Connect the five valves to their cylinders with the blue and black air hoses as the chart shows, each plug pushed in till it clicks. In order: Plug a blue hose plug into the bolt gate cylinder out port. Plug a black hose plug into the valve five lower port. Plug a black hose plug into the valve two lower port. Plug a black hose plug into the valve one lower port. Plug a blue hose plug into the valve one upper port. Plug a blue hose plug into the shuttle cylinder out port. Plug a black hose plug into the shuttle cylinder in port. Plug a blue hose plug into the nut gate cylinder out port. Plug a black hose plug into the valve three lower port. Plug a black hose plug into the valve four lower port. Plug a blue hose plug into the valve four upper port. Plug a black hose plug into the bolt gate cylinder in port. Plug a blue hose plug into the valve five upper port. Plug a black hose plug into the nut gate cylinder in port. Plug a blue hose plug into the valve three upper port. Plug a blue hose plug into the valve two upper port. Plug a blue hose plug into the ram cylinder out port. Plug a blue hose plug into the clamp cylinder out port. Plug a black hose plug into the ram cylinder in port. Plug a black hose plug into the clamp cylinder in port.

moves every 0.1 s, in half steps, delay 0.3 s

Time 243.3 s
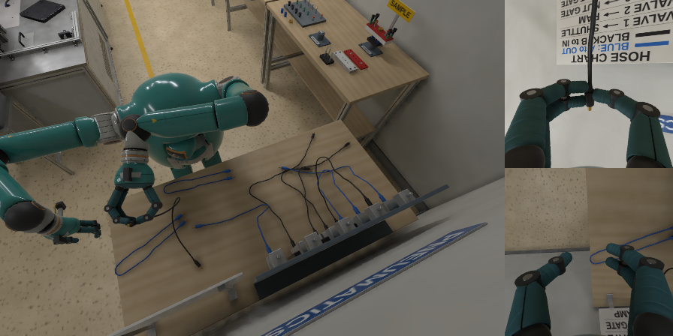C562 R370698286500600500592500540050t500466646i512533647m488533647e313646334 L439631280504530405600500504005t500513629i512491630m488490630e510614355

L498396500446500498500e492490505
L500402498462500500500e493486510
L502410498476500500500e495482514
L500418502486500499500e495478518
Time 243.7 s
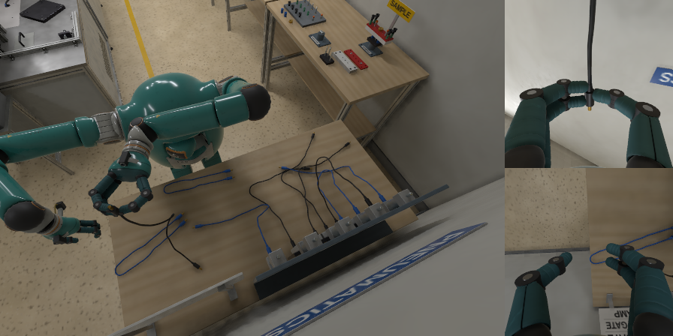C562 R370698286500600500592500540050t500466646i512533647m488533647e313645334 L439607281502477403600500502005t500513629i512491630m488490630e509610357

L500438500492500499500e495484514
L500450500
L500468500
L500486500
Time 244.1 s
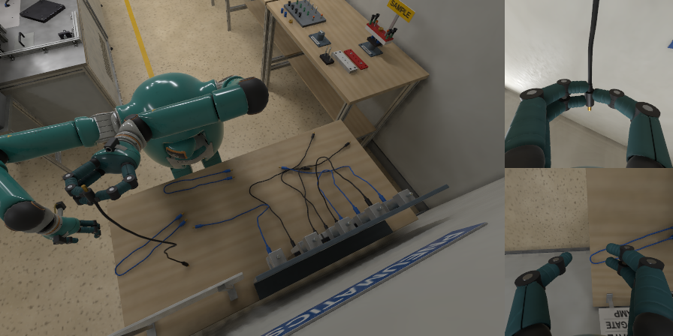C562 R370698286500600500592500540050t500466646i512533647m488533647e313646334 L439589281502463407600500503005t500513629i512492630m488490630e509607360

hold
hold
hold
hold
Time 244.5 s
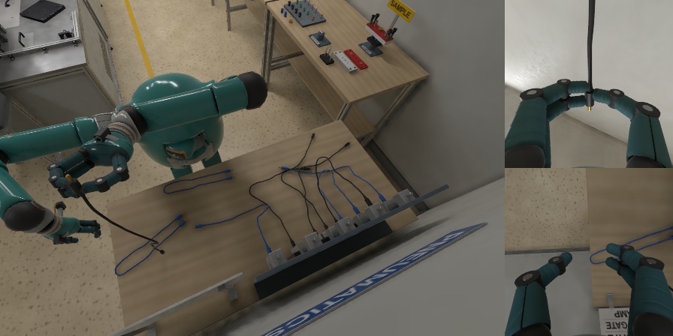C562 R370698286500600500592500540050t500466646i512533647m488533647e313646334 L439582281502461408600500503005t500513629i512492630m488490630e508605361

hold
L506502506500514500500
L513504513500530500500
L523502524500546500500
